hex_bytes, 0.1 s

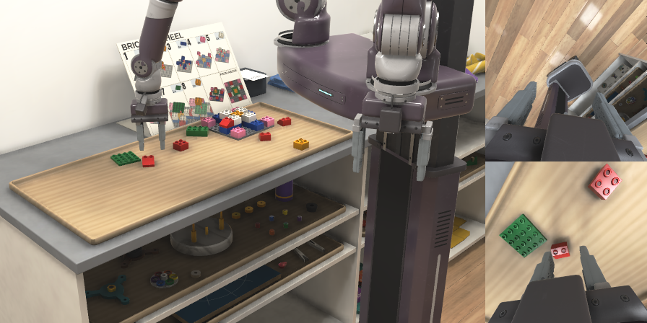R -250 681 1668, 0 100 1, 100 0 9, 44. L 240 462 1021, 0 100 -1, -94 0 34, 94. Base. Camera 742, 0 40 92, 100 1 0

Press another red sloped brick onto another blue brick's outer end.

7DB7D681E80A8087F8870800800800800800800000800800800
